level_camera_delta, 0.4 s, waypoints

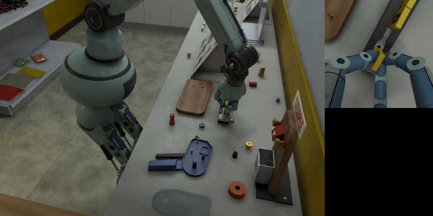R 248 644 841, 2 95 31, 97 6 -24, 3, tips 0 -11 146, 6 7 143, -5 7 144. Base. Camera 704, 0 62 79, 100 0 0

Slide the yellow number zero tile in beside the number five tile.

R502503508500500500505t500520487i482487486m518486485 B500500500
